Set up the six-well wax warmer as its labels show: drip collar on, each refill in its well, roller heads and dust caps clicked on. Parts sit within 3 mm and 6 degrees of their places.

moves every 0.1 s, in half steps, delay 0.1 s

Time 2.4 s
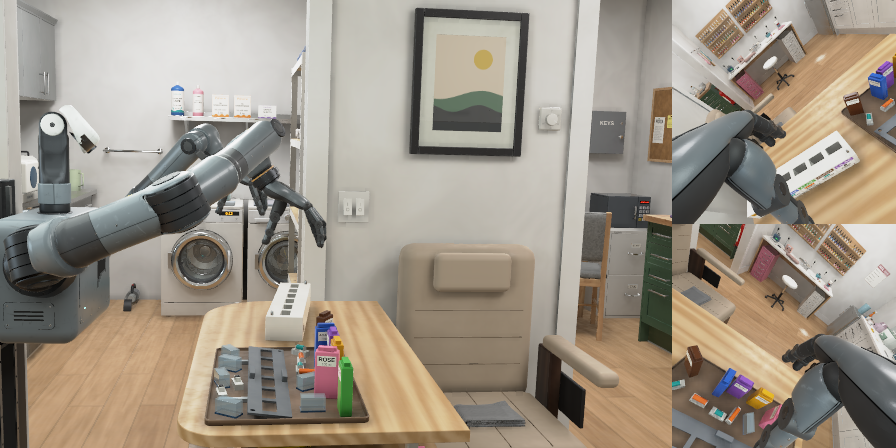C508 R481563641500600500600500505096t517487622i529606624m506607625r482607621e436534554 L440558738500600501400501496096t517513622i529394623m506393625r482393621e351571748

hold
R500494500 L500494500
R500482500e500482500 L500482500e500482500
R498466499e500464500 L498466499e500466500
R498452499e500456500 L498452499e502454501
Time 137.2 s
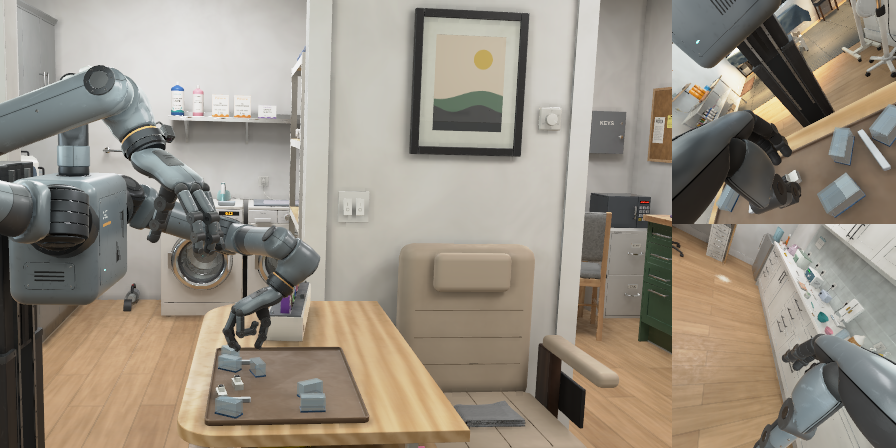C508 R448543511500600500586501449096t517487622i529606623m506607625r482607621e344525507 L455623629495600498595505531031t516477623i526430624m506430624r487460566e435573706

L488534470t501490498i500504499m500505498r500500498
L496520490498502499500t501500500i500499500m500501500r500500501
Lt501492498i500504499m500504499r500500499
L500500500t500504501i500499501m500498501r500500501
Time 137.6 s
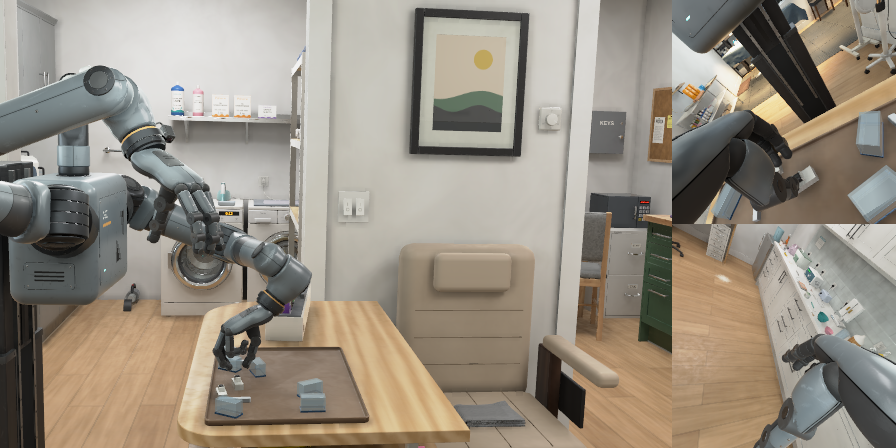C508 R448543511500600500586501449096t517487622i529606623m506607625r482607621e344525507 L452628623496600498596505529024t517473622i526431624m506433624r487460566e435575703

Lt500497500i500501500m500501500
L500502500t499505502i500498501m500497501r500500501
L499518502
L499536504
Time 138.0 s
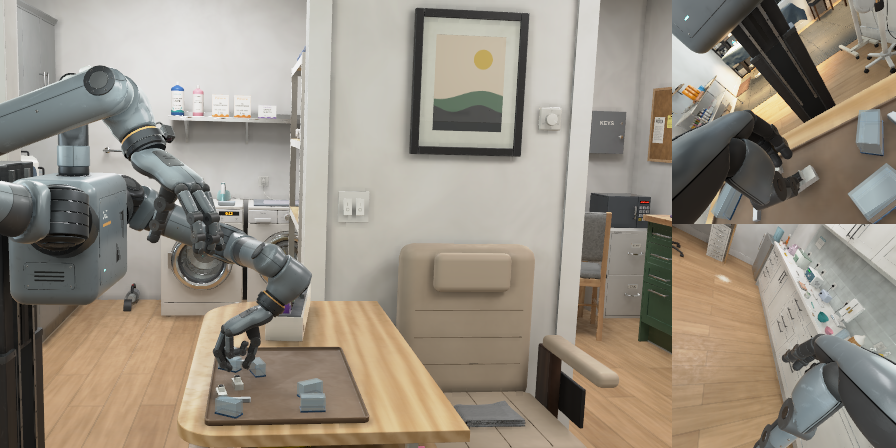C508 R448543511500600500586501449096t517487622i529606623m506607625r482607621e344525507 L452630623496600498596505529026t517474624i526431625m506431624r487460566e435576703

L499542502
L499540502
L500524500
L498506499
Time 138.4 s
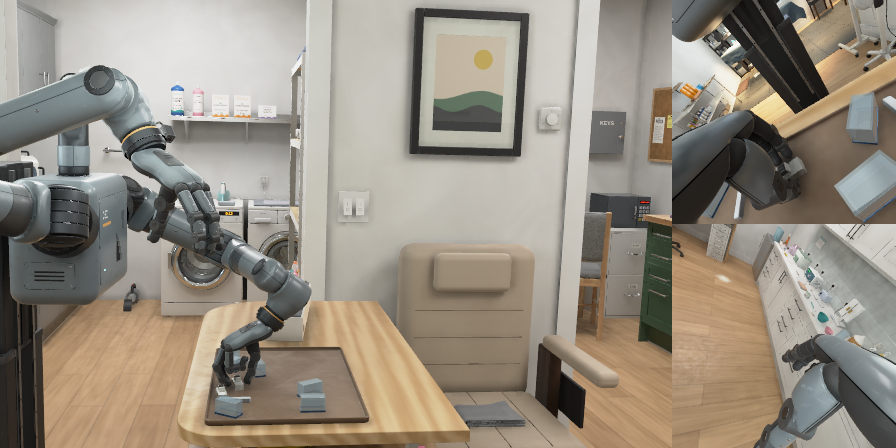C508 R448543511500600500586501449096t517487622i529606623m506607625r482607621e344525507 L452638623496600498595505529028t517475624i526431625m506431624r487460567e434579702

L498502499
hold
L500502500t500495499i500503500m500502500
Lt500493500i500505500m500505500
L500504500i500505500
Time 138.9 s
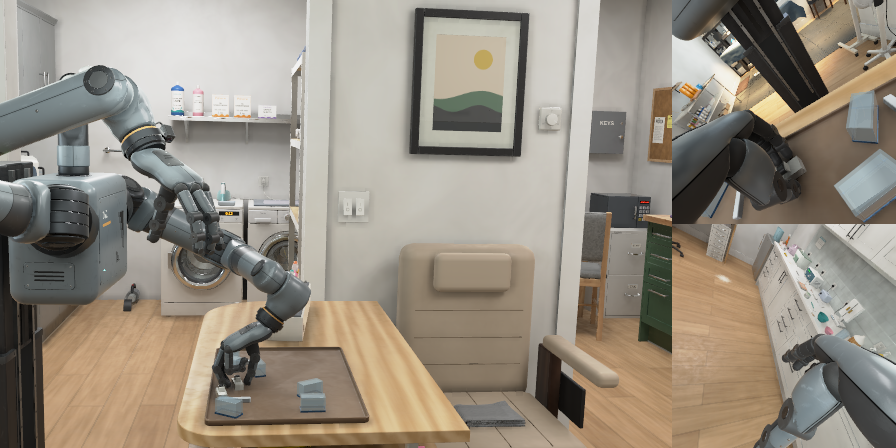C508 R448543511500600500586501449096t517487622i529606623m506607625r482607621e344525507 L452638623496600498596504529027t517475624i525432625m506432624r487460567e434579702

L498502499i500505500m500505500
Lt500492499i500505500m500505500
Lt500492499i499505500m500505500
L498504499t500492499i499506500m500505500
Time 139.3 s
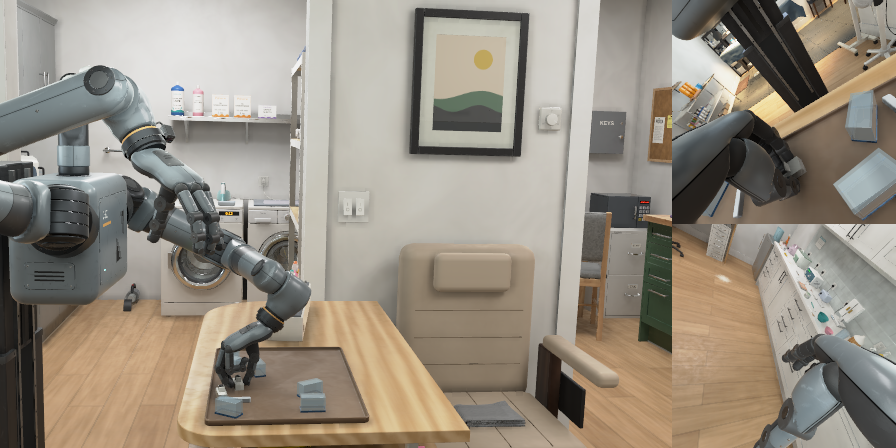C508 R448543511500600500586501449096t517487622i529606623m506607625r482607621e344525507 L452637623497600498596504529017t517472624i525438625m506438625r487460567e434579702

Lt500493498i500503499m500502499
L498498499t501483495i499507497m500505497r500500498
L498480499t503474490i499511495m500509495r500500497
L499456502t503472489i499513495m500512494
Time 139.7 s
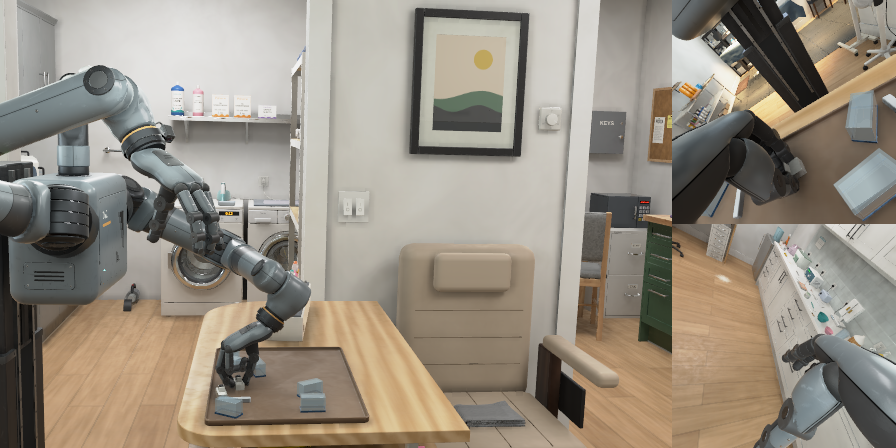C508 R448543511500600500586501449096t517487622i529606623m506607625r482607621e344525507 L452637623496600498596504529014t516470624i525440625m506439624r487460566e434579702

L503430519500502500500i499514495r500500497
L506414543500504500500t503474490r500500497
L514420574500506500500
L520436601499510502500t504474490r500500497e488440564
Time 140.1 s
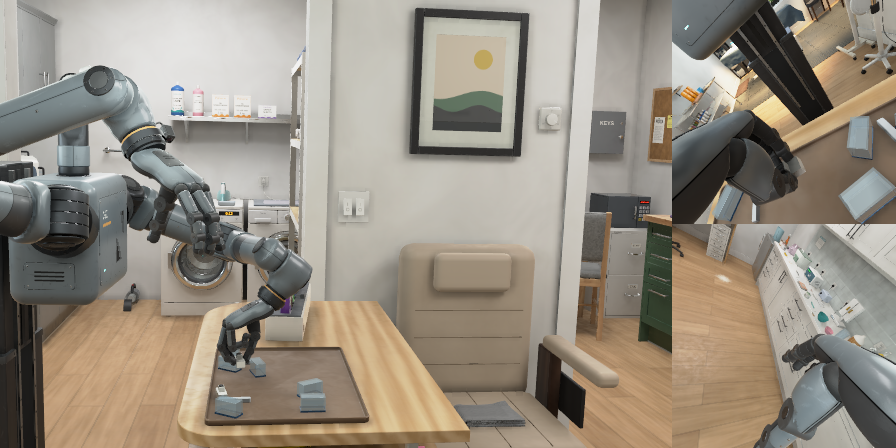C508 R448543510500600500586501449096t517487622i529606623m506607625r482607621e344525507 L453621630497600498596504527012t516468624i525439625m506439624r487460562e433572710

L523452617499512502500e482428568
L523464621501510503500e474424565
L522472623501510503500r500499498e468432558
L524474624500512500500e468438548
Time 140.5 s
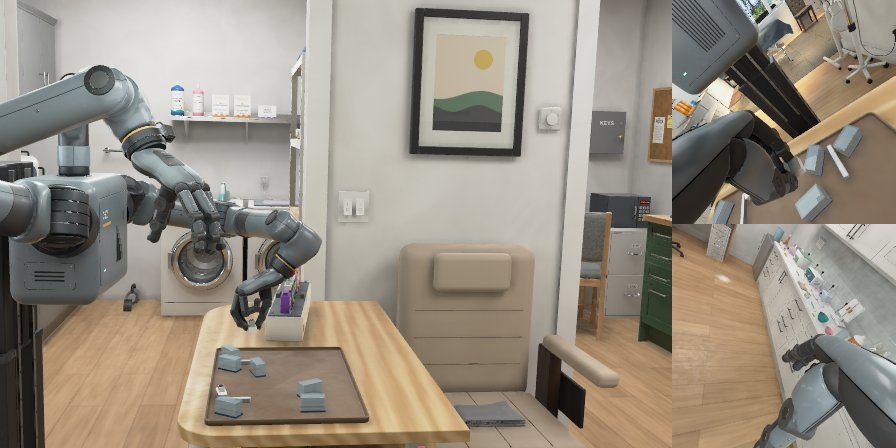C508 R448543511500600500586501449096t517487622i529606623m506607625r482607621e344525507 L458612655496600498598504520012t516468624i525439625m506439624r487460559e428556725

L524476624500512500500e466436542
L524476624502510501500r500499499e470434533
L522476623502510501500e470446527
L524476624500512500500e473448519
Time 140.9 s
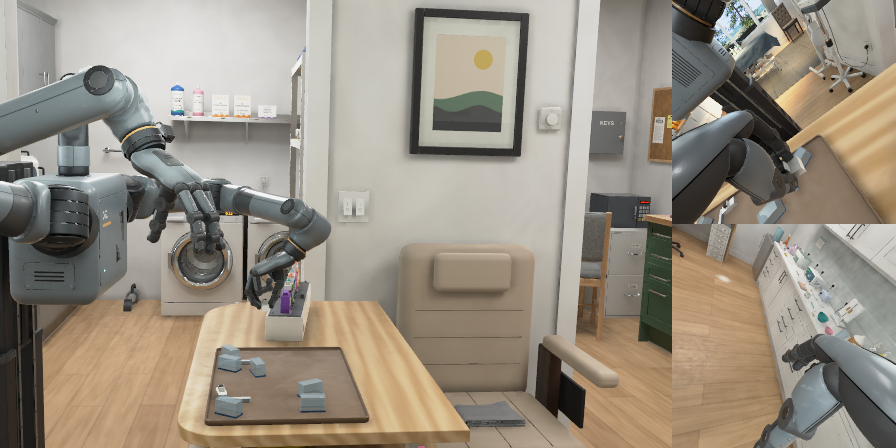C508 R448543511500600500586501449096t517487622i529606623m506607625r482607621e344524507 L464607682496600499599504511012t516468624i525439625m506439624r487458558e420543733

L524478624500512500500r500499499e478450513
L522480623502512501500e481466510
L521486616502510501500e484484509
L519494604502510501500e489498506
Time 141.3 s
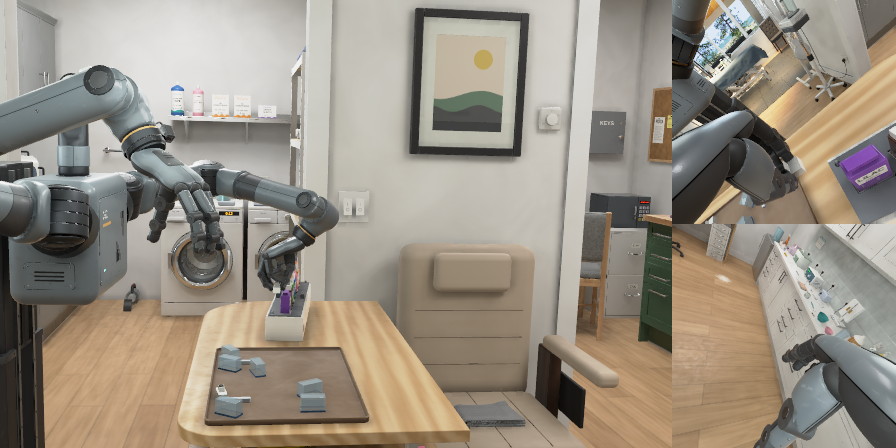C508 R448543511500600500586501449096t517487622i529606623m506607625r482607621e344525507 L469602709495600499600505502012t516468624i525439625m506439624r486457557e416535735

L515502577503508499500e497502503
L509512549503504499500e502506501
L506510524e503502499
L502504505e503500499
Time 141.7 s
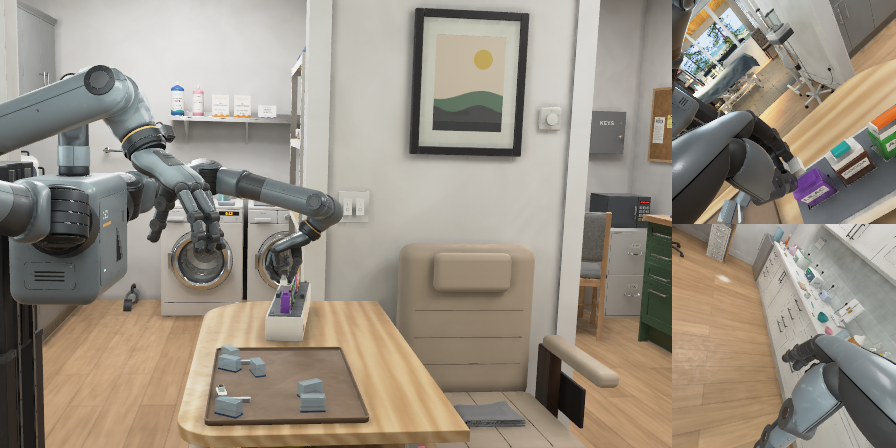C508 R448543511500600500586501449096t517487622i529606623m506607625r482607621e344525507 L471603724495600499600505498012t516468624i525439625m506439624r486457557e415536736

hold
hold
L500500500
hold
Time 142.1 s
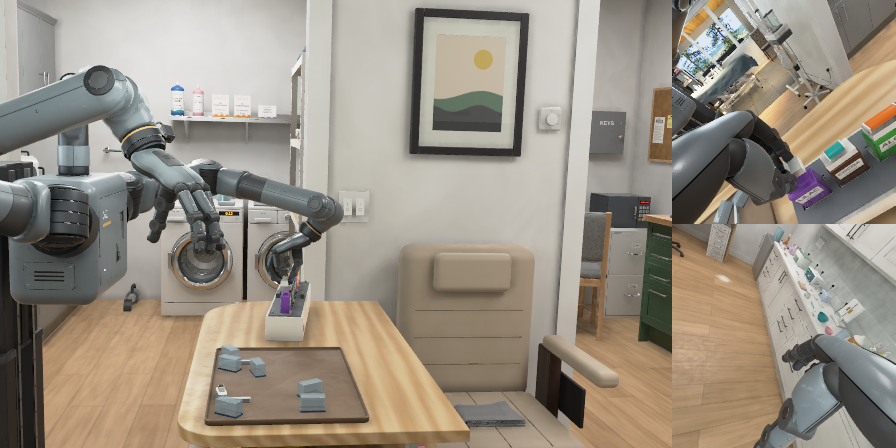C508 R448543511500600500586501449096t517487622i529606623m506607625r482607621e344524507 L472603724495600500600505498012t516468624i525439625m506439624r486457557e415536736

L500506500500502500500t506465484i498520492m500517492
L503514499499504497500t506463482i498521491m500518491
L503520499t506462482
L501518498
L500518500
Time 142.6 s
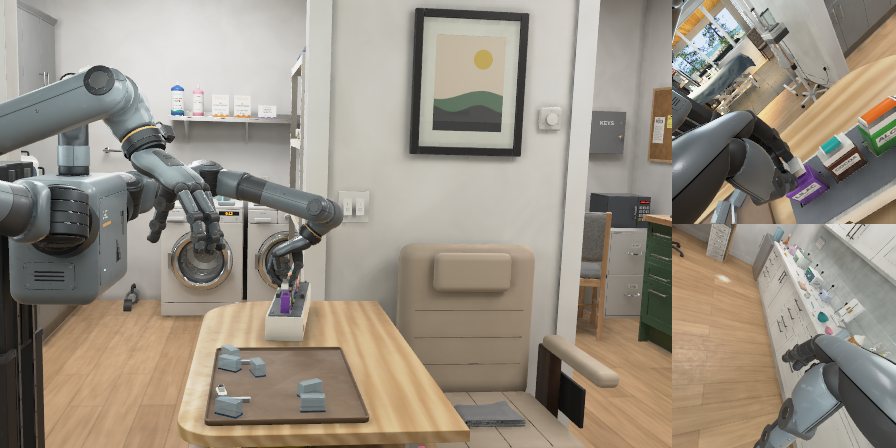C508 R448543511500600500586501449096t517487622i529606623m506607625r482607621e344524507 L472606724496600499600504496012t516468624i525440625m506440624r486457557e416537736

L502524501
L500532500
L497542501
L499544502500500500500t506461481i498519492
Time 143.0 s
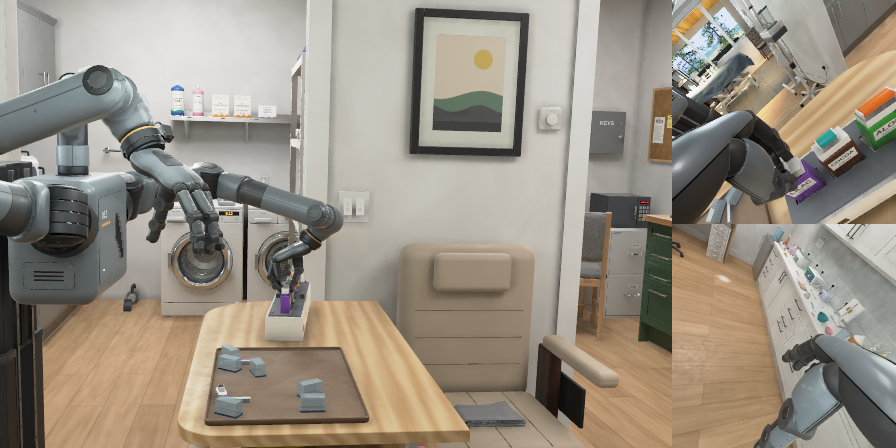C508 R447543510500600500586500449096t517487622i529606623m506607625r482607621e344524507 L472610724497600499600503496012t516468624i525440624m506440624r486457557e416539735

hold
L499524502
L501504503
L501494503
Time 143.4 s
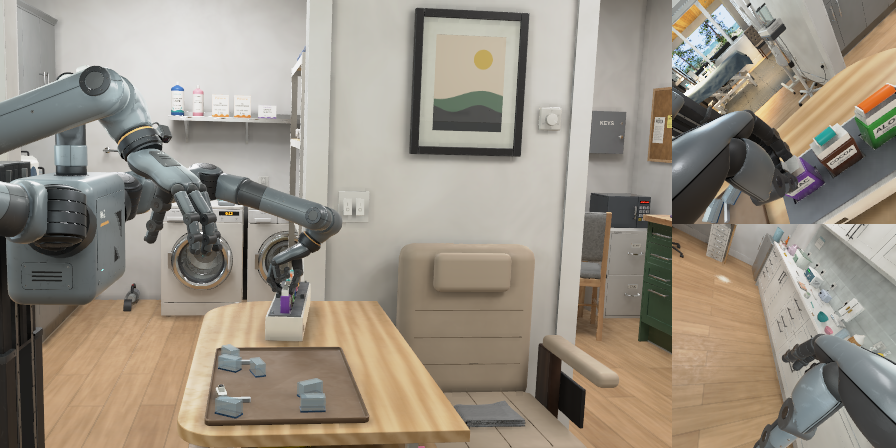C508 R447543510500600500586500449096t517487622i529606623m506607625r482607621e344525507 L472610724498600500600502495012t516469624i525440624m506440623r486457557e416539735

L499496502
L497496501
hold
hold
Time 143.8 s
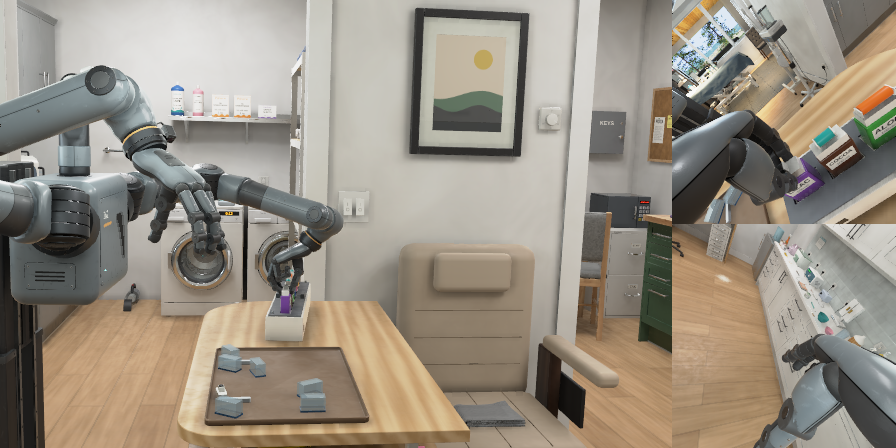C508 R448543511500600500586501449096t517487622i529606623m506607625r482607621e344525507 L472610724497600499600503496012t516469624i525440624m506440624r486457557e416539736

hold
Lt504470487i499515494m500513494
L500500500t501489497i500505498m500505498
Lt500501500i500499500m500499500
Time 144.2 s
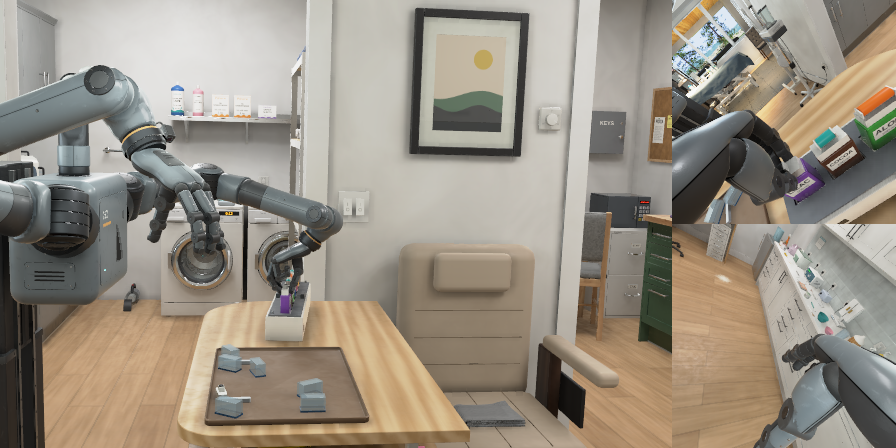C508 R448543511499600500586501449096t517487622i529606623m506607625r482607621e344525507 L472610724497600499600503496013t516469624i525440624m506440624r486457557e416538736

L500494500t500501500i500499500
L500476500t500501500i500498500m500498500
L498458493t500501500i500498500m500498500
L491458462500498500500t500505499i501495500m500494500r500501502
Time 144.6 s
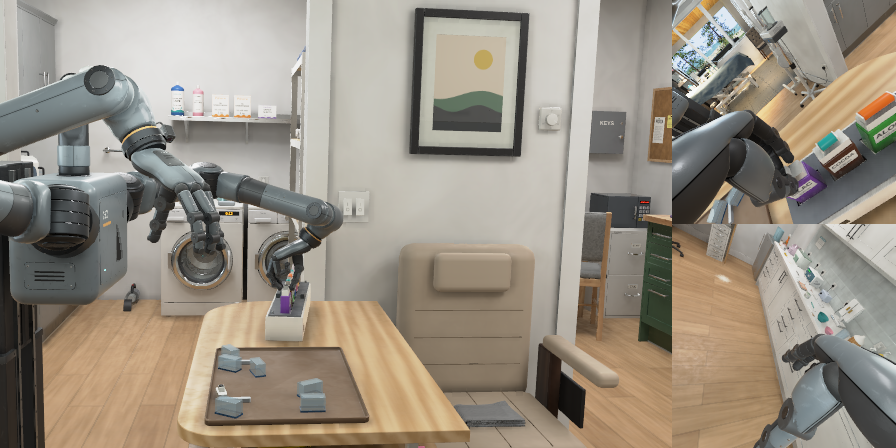C508 R448543511499600500586501449096t517487622i529606623m506607625r482607621e344524507 L472605723497600500600503496017t516471624i525438624m506438624r486457557e415537736

L482468426499494502500t501505499i501495500r500501505e501480496
L478488399499492502500t501503500i500496500r500502506e510484491
L477508385502490501500m500499501r500502506
L474522380502490501500i500499500r500501505
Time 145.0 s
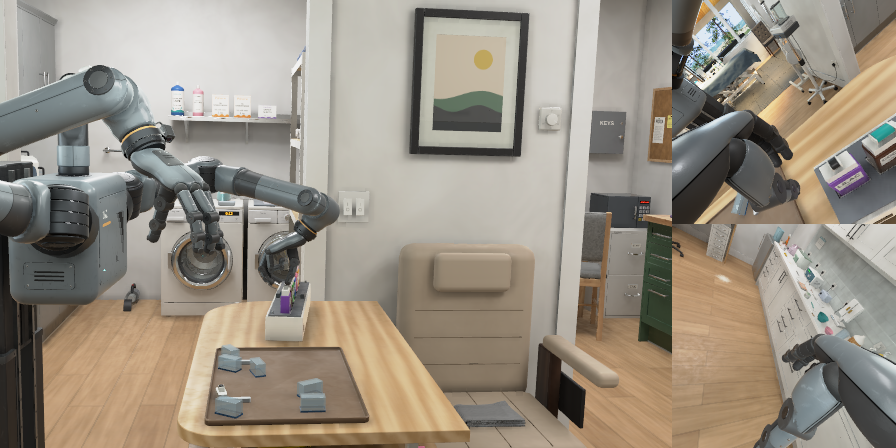C508 R448543511500600500586501449096t517487622i529606623m506607625r482607621e344525507 L467602703497600500600503501026t516476624i525433625m506432624r487460563e417534735

L474526380499490502500t500499500r500500504
L474528380497490501500
L474528380497490501500e538512470
L473528379499490502500m500499500e540510464
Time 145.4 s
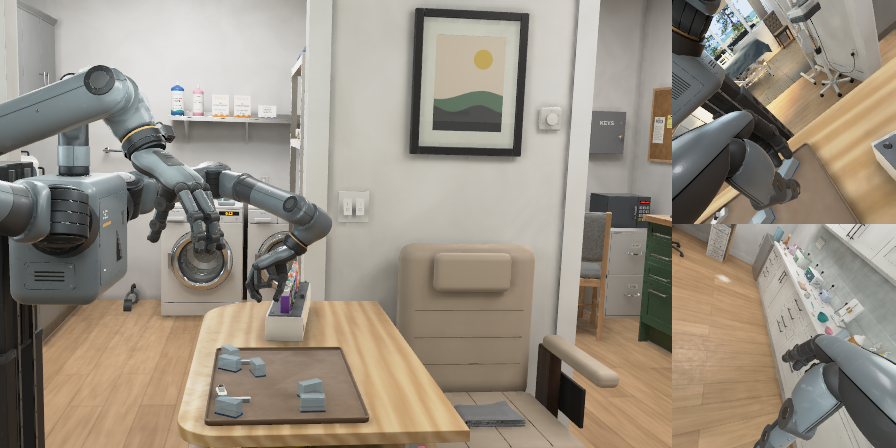C508 R448543511499600500586501449096t517487622i529606623m506607625r482607621e344524507 L462607677496600500600504509026t516475624i525432625m506432625r487460566e424537729

L473528378500490500500
L475528378498490499500
L474528380497490501500
L474530380497490501500e547524441
